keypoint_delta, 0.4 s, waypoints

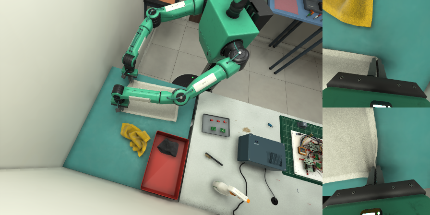R -145 1000 611, -4 99 -13, -98 -2 19, 3. L -191 1000 371, -4 99 -16, -99 -2 17, 5. Base. Camera 1020, 9 93 37, 100 -10 0

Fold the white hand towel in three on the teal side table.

R569445487468502505460493507 L567446487471495507462500508 B500500500
